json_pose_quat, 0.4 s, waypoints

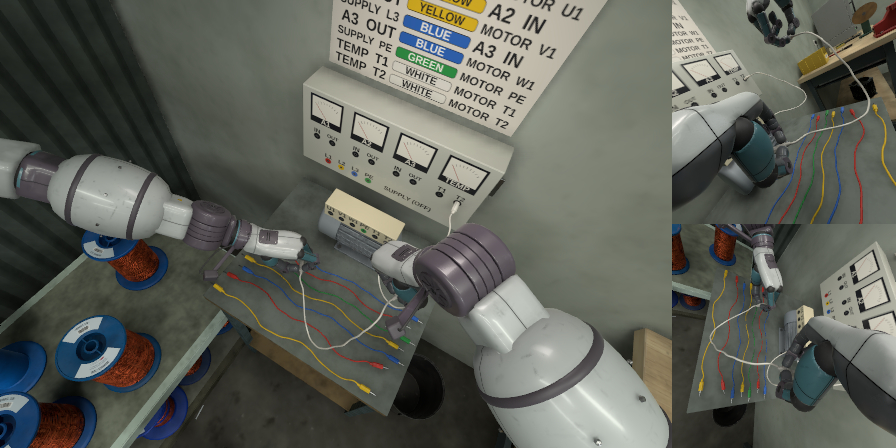R 601 -156 301, 2 -32 -95, 51 82 -27, 0, tips 24 44 133, 27 70 135, 9 56 79. L 614 67 135, 19 -39 -90, -49 76 -43, 0, tips 24 -44 133, 28 -69 135, 9 -55 79. Base. Camera 336 -116 879, 49 20 -85, 49 -87 8
{"right": {"position": [0.601, -0.156, 0.301], "rotation": [0.055, 0.258, 0.952, -0.155], "gripper": 0.000, "thumb": [0.024, 0.044, 0.133], "index": [0.027, 0.070, 0.135], "middle": [0.009, 0.056, 0.079]}, "left": {"position": [0.614, 0.067, 0.135], "rotation": [0.038, -0.268, 0.937, -0.219], "gripper": 0.000, "thumb": [0.024, -0.044, 0.133], "index": [0.028, -0.069, 0.135], "middle": [0.009, -0.055, 0.079]}, "base": [0.000, 0.000, 0.000]}

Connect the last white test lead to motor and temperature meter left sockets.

{"right": {"position": [0.711, -0.146, 0.331], "rotation": [0.070, 0.073, 0.974, -0.202], "thumb": [0.025, 0.049, 0.131], "index": [0.028, 0.065, 0.133]}, "left": {"position": [0.688, 0.008, 0.137], "rotation": [0.048, -0.091, 0.953, -0.284], "thumb": [0.025, -0.049, 0.131], "index": [0.029, -0.064, 0.133]}}
